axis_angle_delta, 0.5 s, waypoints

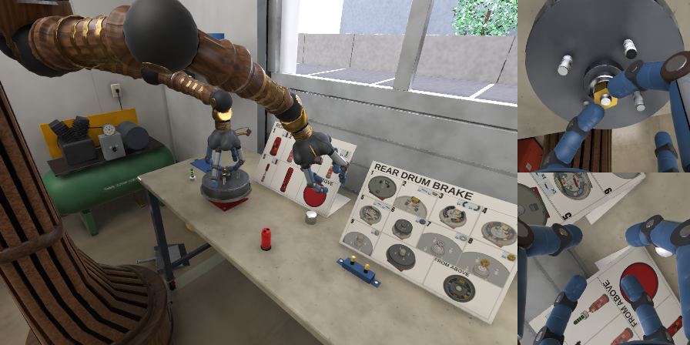R 663 -727 222, 42 -35 -84, 1 93 -38, 68, tips 0 -44 179, 44 0 178, 0 44 179, -43 0 178. L 547 -318 141, 0 0 -100, 51 -86 0, 19, tips 0 19 162, 116 0 177, -6 -19 162, -116 0 177. Base. Camera -39 -1125 653, 61 64 -47, 72 -69 0

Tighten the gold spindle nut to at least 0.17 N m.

right position: 0.0 0.0 0.0; gripper: 6.8; thumb: 0.0 0.1 0.0; index: 0.0 0.0 0.0; middle: 0.0 0.0 0.0; ring: 0.0 0.0 0.0
left position: -0.3 -0.1 0.0; rotation: -0.03 0.19 -0.98 0.6; gripper: 2.3; thumb: 0.0 0.3 0.0; index: 0.0 0.0 0.0; middle: 0.0 -0.3 0.0; ring: 0.0 0.0 0.0
base: 0.0 0.0 0.0
